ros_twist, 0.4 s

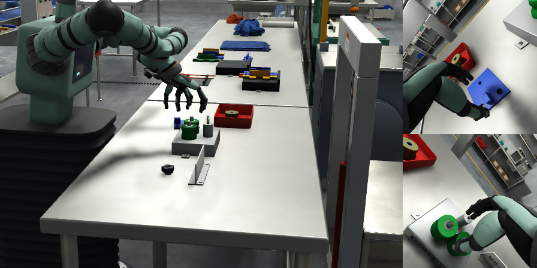R 485 -118 124, 0 0 -100, 99 11 0, 56, tips 12 5 105, 20 73 106, 5 74 106. L 405 93 73, 0 0 -100, -98 -19 0, 59, tips 13 -3 105, 20 -75 106, 5 -75 106. Base. Camera 777 -1846 603, -14 94 -31, 99 15 1

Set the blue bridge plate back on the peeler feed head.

right_twist: {linear: {x: -0.017, y: -0.225, z: 0.028}, angular: {x: 0.00, y: -0.02, z: -0.55}}
right_gripper: {position: 0.056}
right_thumb: {thumb_x: 0.000, thumb_y: 0.004, thumb_z: 0.000}
right_index: {index_x: 0.000, index_y: 0.000, index_z: 0.000}
right_middle: {middle_x: 0.000, middle_y: 0.000, middle_z: 0.000}
left_twist: {linear: {x: 0.000, y: -0.001, z: 0.000}, angular: {x: 0.00, y: 0.00, z: 0.00}}
left_gripper: {position: 0.059}
left_thumb: {thumb_x: 0.000, thumb_y: 0.000, thumb_z: 0.000}
left_index: {index_x: 0.000, index_y: 0.000, index_z: 0.000}
left_middle: {middle_x: 0.000, middle_y: 0.000, middle_z: 0.000}
cmd_vel: {linear: {x: 0.000, y: 0.000}, angular: {z: 0.000}}
